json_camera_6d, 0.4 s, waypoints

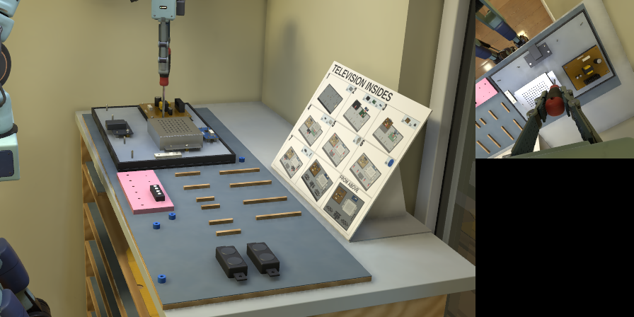R -192 -246 1868, -5 94 35, -2 -35 94, 30. Base. Camera 644, 4 -94 -35
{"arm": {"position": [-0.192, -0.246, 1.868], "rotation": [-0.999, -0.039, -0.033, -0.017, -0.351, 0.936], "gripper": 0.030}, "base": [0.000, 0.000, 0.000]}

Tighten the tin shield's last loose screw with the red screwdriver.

{"arm": {"position": [-0.192, -0.244, 1.868], "rotation": [-0.806, -0.240, 0.540, 0.590, -0.252, 0.767], "gripper": 0.016}, "base": [0.000, 0.000, 0.000]}
